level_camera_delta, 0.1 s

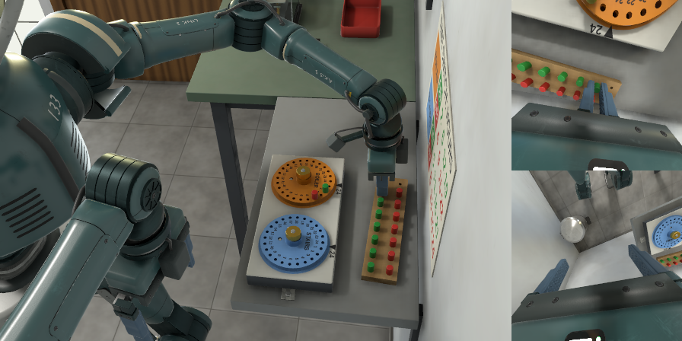R -176 638 403, 0 100 0, 36 0 93, 110. L 165 850 756, 6 100 -1, 18 0 98, 11. Base. Camera 885, -7 72 69, 100 9 0

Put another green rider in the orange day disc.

R500500500 L486478497500500500496 B500500500
